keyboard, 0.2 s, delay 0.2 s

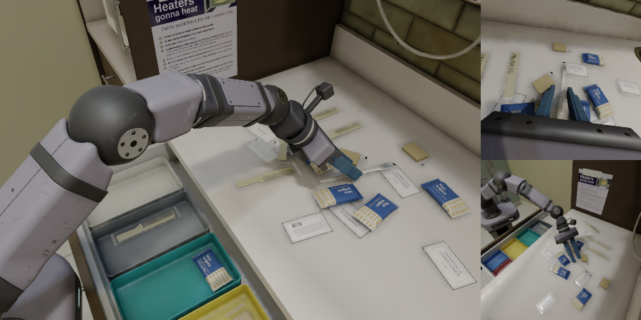R 243 590 558, 70 70 11, 27 -12 -96, 31. Camera 1514, 0 71 70, 100 -1 0

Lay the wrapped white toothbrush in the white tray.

> x4
